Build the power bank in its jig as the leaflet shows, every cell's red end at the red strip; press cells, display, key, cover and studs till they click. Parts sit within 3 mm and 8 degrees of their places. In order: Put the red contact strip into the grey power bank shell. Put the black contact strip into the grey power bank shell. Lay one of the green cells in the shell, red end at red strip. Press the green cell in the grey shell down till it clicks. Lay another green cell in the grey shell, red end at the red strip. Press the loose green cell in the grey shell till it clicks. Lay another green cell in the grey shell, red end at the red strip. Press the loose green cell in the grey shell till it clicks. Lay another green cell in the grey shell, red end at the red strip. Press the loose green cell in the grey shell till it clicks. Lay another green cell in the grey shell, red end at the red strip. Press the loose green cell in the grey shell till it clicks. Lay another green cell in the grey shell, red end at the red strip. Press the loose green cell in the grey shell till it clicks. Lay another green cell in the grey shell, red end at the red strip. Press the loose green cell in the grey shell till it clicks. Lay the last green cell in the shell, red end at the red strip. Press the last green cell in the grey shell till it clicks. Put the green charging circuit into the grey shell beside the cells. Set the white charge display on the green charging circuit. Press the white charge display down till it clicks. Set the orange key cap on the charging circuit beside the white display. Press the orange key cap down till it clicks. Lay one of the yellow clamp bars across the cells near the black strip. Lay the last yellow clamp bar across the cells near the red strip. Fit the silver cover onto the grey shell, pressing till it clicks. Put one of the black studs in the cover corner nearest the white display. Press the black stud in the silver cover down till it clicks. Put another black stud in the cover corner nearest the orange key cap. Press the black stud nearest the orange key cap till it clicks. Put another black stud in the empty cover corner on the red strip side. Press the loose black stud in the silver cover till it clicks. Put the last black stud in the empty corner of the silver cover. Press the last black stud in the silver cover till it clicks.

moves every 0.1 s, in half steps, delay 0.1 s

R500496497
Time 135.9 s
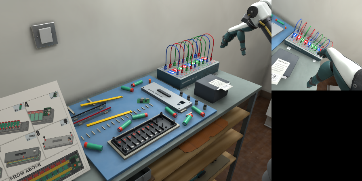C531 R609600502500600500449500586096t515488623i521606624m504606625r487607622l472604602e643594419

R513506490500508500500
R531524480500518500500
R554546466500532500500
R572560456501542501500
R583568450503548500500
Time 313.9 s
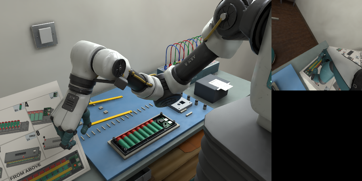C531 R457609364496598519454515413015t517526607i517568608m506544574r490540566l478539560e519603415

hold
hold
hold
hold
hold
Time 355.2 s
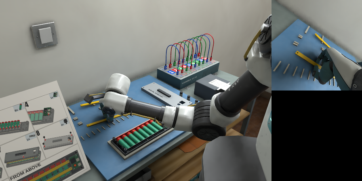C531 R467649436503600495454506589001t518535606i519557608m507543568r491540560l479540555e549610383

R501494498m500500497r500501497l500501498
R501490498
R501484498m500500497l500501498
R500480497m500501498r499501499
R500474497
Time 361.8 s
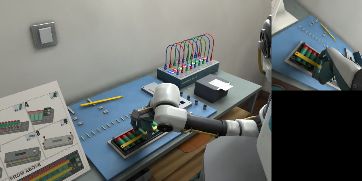C531 R500644404502600493440507580006t518532606i519561608m507545564r490542557l478542552e590613370

Rt500501500m500498508r500499506l500499504
Rm500500506l500500503
Rl500500503
Rm499501502r500500502
R498496499r500500502l500500502
R498488499m500500501
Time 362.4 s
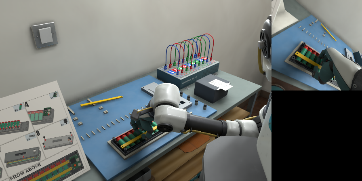C531 R500644404502600493440507580005t518533606i519561608m506544574r490541564l478540558e590613370

R498478499r500499501l501500501
R498466499r500499501
R496462502l501499501
R482472524500502500500
R464488548500506500500
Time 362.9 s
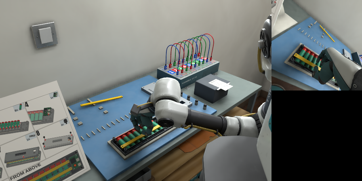C531 R500638405502600493441507580005t518533606i519561608m506544574r490540566l479539560e588612376

R444498576500508500500
R433500595500508503500
R428500604500508503500
R428498604500510503500
R428498604502510501500
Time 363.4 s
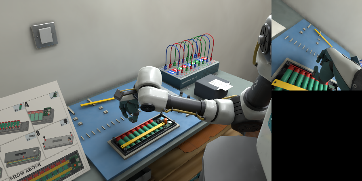C531 R485638426501600492446507584005t518533606i519562608m506544574r490540566l479539560e573607392

R428498604502508501500
R428500604500508503500
R428498604500510503500
R432500599500510503500
R434500593502508501500
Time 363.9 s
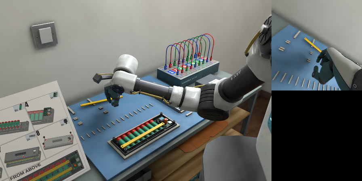C531 R468638452499600491453507588005t518533606i519562608m506544574r490540566l479539560e548600398

R445498579503506502500
R458496558503504502500
R477498530
R490498510
hold
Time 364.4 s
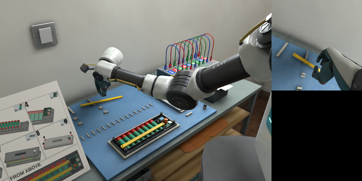C531 R457638468498600491456507590005t518533606i519562608m506544574r490540566l479539560e532592399

hold
hold
hold
R502496497
R504494495
hold
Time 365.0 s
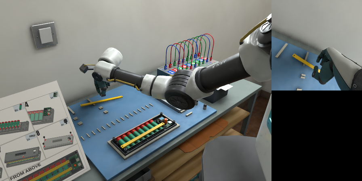C531 R457638467497600492456506590005t518533606i519562608m506544574r490540566l479539560e532592398

hold
hold
hold
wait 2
R502522497
R502546497
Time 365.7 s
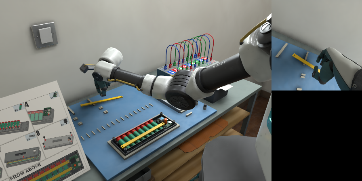C531 R457641467497600492456506590005t518533606i519562608m506544574r490540566l479539560e532592398

R502552494
R501536496
R500520497
R501510498t500504500i500495500
hold
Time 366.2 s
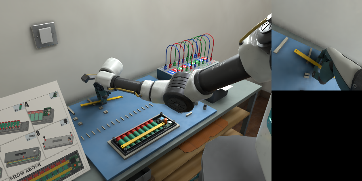C531 R457649467497600492456506590003t518534606i518560608m506544574r490540566l479539560e530593396

R502498497t500504500i500495500
Rt500500499i500498498l500500499
Rt500502498i501496497m500500497r500501498l500500498
Rt500503497r500500497l501500497
Rt501505498i501496498m500500497r500500497
Rm500500497r500500497l501500497
